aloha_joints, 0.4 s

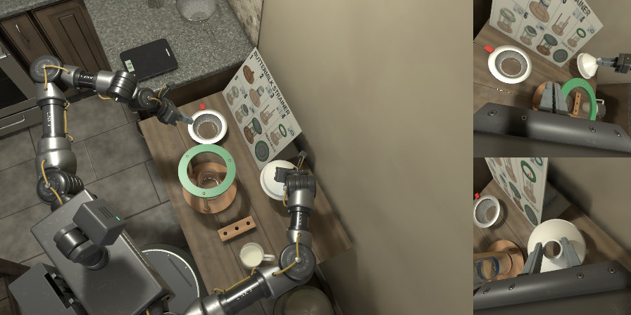R joints 92 19 -98 68 -54 5 -80, 709 -91 207, 31 40 -86, 68 -73 -9, 36. L joints 104 64 -99 124 -48 -8 -35, 545 272 296, 53 -44 -72, -18 -89 42, 2. Torso joints 760. Base. Camera 193 -336 1592, 27 27 -92, 75 -66 3
[1.809, 1.123, -1.734, 2.161, -0.838, -0.139, -0.605, 0.02, 1.606, 0.328, -1.703, 1.184, -0.940, 0.089, -1.391, 0.33, 0.760, 0.000, 0.000, 0.000]

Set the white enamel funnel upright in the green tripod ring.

[1.755, 1.092, -1.687, 2.173, -0.589, -0.074, -0.511, 0.00, 1.625, 0.320, -1.632, 0.964, -1.006, 0.427, -1.390, 0.00, 0.757, 0.000, 0.000, 0.000]
